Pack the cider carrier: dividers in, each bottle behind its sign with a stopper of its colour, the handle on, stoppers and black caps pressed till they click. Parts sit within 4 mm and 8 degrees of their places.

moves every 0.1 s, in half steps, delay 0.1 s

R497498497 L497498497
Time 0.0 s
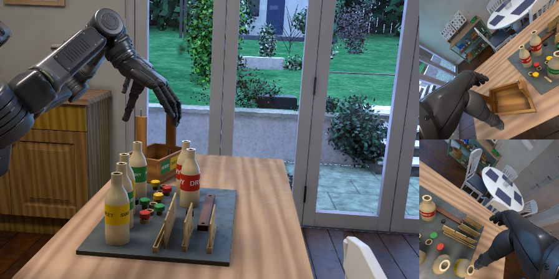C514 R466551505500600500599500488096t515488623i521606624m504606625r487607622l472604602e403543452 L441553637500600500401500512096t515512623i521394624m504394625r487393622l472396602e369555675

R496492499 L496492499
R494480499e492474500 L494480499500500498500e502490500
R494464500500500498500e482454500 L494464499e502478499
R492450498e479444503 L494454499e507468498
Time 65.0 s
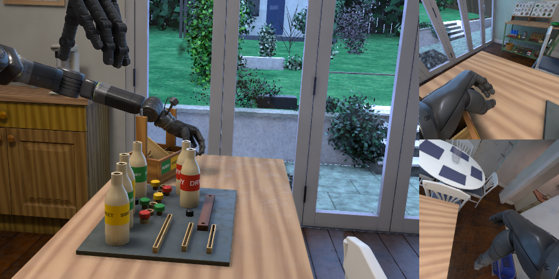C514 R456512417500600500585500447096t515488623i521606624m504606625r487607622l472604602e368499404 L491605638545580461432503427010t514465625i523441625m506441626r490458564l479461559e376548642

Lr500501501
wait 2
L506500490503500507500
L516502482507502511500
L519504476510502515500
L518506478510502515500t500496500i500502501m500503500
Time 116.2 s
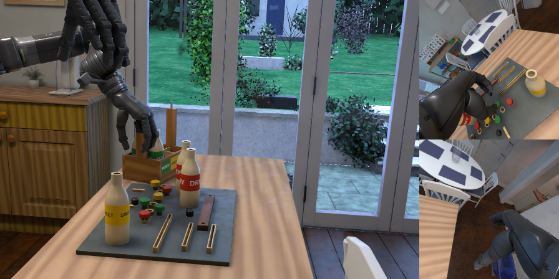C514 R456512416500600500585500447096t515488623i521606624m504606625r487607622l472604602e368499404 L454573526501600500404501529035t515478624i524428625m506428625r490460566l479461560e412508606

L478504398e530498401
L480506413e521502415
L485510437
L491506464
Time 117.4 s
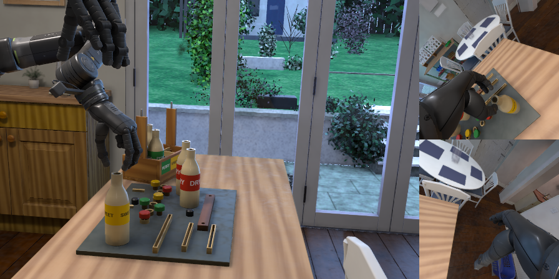C514 R456512416500600500585500447096t515488623i521606624m504606625r487607622l472604602e368499404 L448576496500600500404500529035t515478624i524428625m506428625r490460566l479461560e420509581

hold
L498498503
hold
L498500503
L498510503
L498520503502502501500
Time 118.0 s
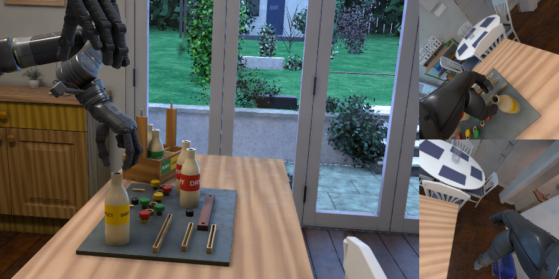C514 R456512416500600500585500447096t515488623i521606624m504606625r487607622l472604602e368499404 L448576496500600500404500529035t515478624i524428625m506428625r490460566l479461560e420509581

L499526502
L499526502500500500500t500498500i500503500m500503500
L499524502t500496500i500505500m500505500
L498520503i500505500
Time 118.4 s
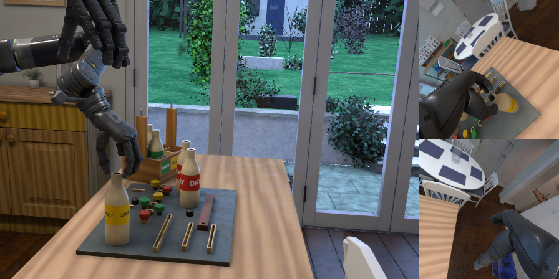C514 R456512416500600500585500447096t515488623i521606624m504606625r487607622l472604602e368499404 L448581496500600501405500530035t515478624i524428625m506428625r490460566l479461560e420512581

L498512503i500505500m500505500
Lt500497500i500505500m500505500
Li500505500m500505500
Lt500497500i500505500m500505500
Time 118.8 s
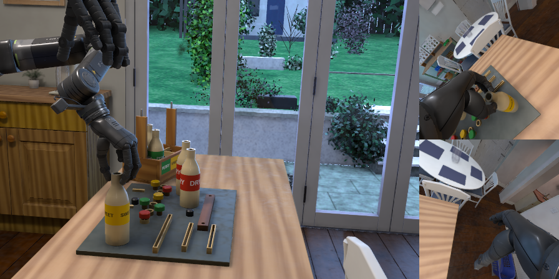C514 R456512416500600500585500447096t515488623i521606624m504606625r487607622l472604602e368499404 L448585497500600500404500530024t515474624i524435625m506435625r490460566l479461560e421514581

Li499502499m500502499
Lt501488497i499506498m500505498r500500498l500499498
Lt502479494i498509497m499508496r500500497l501500497
Lt502477492i498511496m499510495
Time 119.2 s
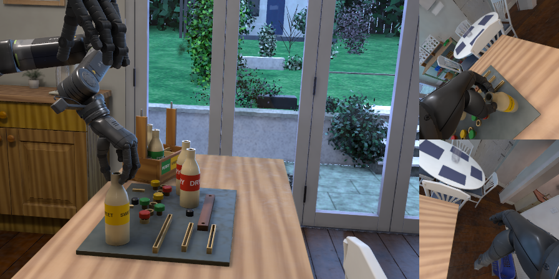C514 R456512416500600500585500447096t515488623i521606624m504606625r487607622l472604602e368499404 L448585497500600500404500530021t515473624i524437625m506437625r490460566l479461559e421514581

Lt502477492i498513496m499512495r500500497l501500497
Lr500500497
L499492502t502478493l500500498
L499468502r500500497l500500498e496478502
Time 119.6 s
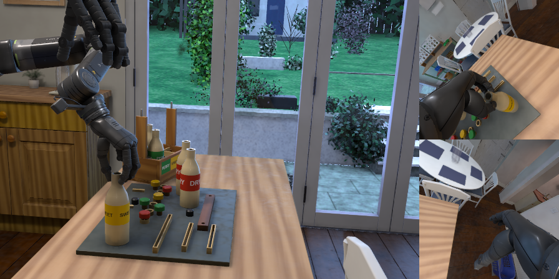C514 R456512416500600500585500447096t515488623i521606624m504606625r487607622l472604602e368499404 L448585497500600500404500530018t515471624i524438625m506438625r490460562l479461556e421514581

L500440507e492464509
L504428535r500499497l500499498e486462538
L508434568e479466569
L512442592
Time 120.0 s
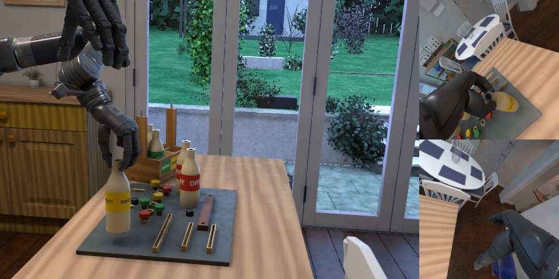C514 R456513416500600500585500447096t515488623i521606624m504606625r487607622l472604602e368499404 L449575499500600500404500529018t515471624i524438625m506438625r490460559l479461553e419508584

L515454603r500499498l500499498
L514462604
L515464603e456498592
L514464604t503477492r499498499l500499499e450498587
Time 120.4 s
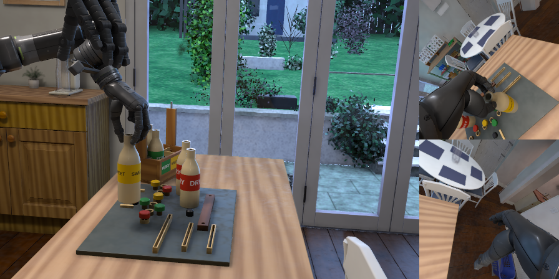C514 R456512416500600500585500447096t515488623i521606624m504606625r487607622l472604602e368499404 L452565520500600500404500530018t514471624i524438625m506438625r490459557l478459551e412505604

L514464604e447500580
L515466603
L515466603
L515466603
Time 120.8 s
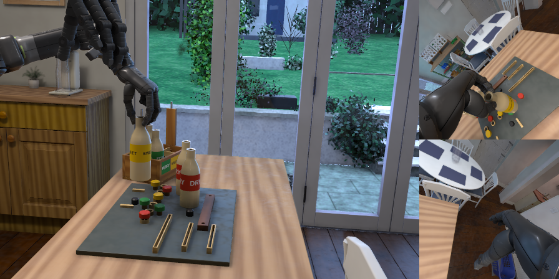C514 R456512416500600500585500447096t515488623i521606624m504606625r487607622l472604602e368499404 L456558542500600500404500530018t514471624i524438625m506438625r490457556l478458550e400506623

L515466603
L515466603e448516548
L513466602e449514542
L512464603e452516536
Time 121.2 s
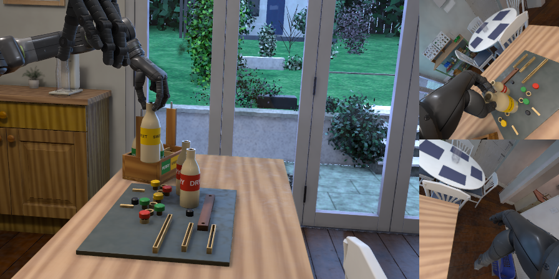C514 R456512417500600500585500447096t515488623i521606624m504606625r487607622l472604602e368499404 L459552564500600500404500530018t514471624i524438625m506438625r490457556l478458550e389510635

L511466602e455514531
L511464602
L508466603
L506466602
